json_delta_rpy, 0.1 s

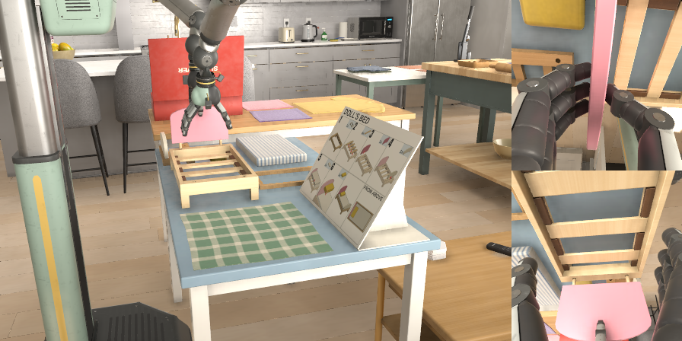R 374 95 197, 0 26 -97, -100 -1 0, 126, tips 0 -75 145, 23 74 147, 0 74 147, -23 74 147. L 377 297 211, -1 0 -100, 2 -100 0, 8, tips 0 14 144, 23 -12 146, 0 -12 147, -23 -12 146. Base. Camera 183 -1434 534, 21 93 -31, 97 -23 -3

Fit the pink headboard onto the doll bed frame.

{"left": {"position": {"x": 0.3, "y": 0.1, "z": -2.5}, "grip": 0.00}}
